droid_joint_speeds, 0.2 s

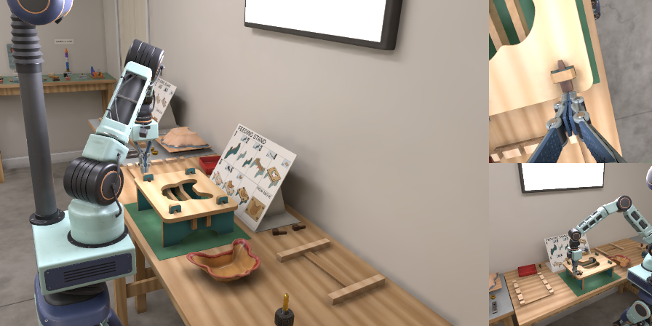R joints -38 38 34 92 -24 57 -11, 277 472 142, 0 0 -100, -100 -2 0, 0. Torso joints 405. Base. Camera -120 -1078 768, 43 83 -35, 89 -45 4

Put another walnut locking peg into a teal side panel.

[0.15, -0.28, 0.08, -0.08, 0.19, 0.32, -0.08, 0.78, 0.000, 0.000, 0.000, 0.00]
